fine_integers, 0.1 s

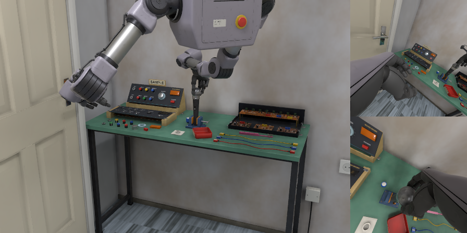R 571 -261 203, -12 23 -97, 43 -87 -26, 40, tips 13 18 124, 23 75 125, 5 71 125, -11 40 60, -27 38 55. L 420 297 259, 0 -82 -57, -100 0 0, 39, tips 15 -20 124, 23 -74 125, 5 -74 125, -11 -40 66, -27 -38 60. Base. Camera -1213 777 744, 85 -43 -31, -46 -89 -1
57098,-26054,20291,-28150,-6550,972,4023,1275,1790,12421,2300,7481,12516,500,7145,12542,-1141,3992,6028,-2712,3760,5539,41962,29744,25880,16403,-16404,8540,3936,1526,-1952,12445,2293,-7406,12525,500,-7370,12500,-1130,-3999,6600,-2704,-3763,5978,0,0,0

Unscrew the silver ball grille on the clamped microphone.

57220,-25710,20391,-25869,-13256,1719,2536,1914,5757,11025,2105,4933,11804,500,4969,11702,-1139,4092,5815,-2711,3761,5410,42005,29840,25907,16410,-16409,8544,3901,1523,-1877,12417,2298,-7365,12548,500,-7383,12505,-1129,-3999,6540,-2705,-3761,6009,-3,-8,2
